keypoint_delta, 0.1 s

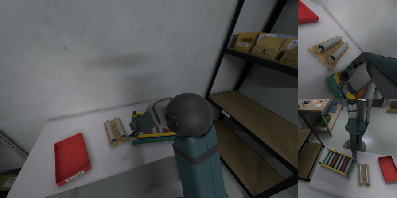R -94 656 484, 0 100 0, -48 0 88, 19, tips 15 22 124, 16 68 124, 6 44 72. Base. Head -5 37. Camera 760, 0 60 80, 100 0 0

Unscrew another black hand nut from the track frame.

R500500500503500492496500507t500495500i499508501m500500502 B500500500
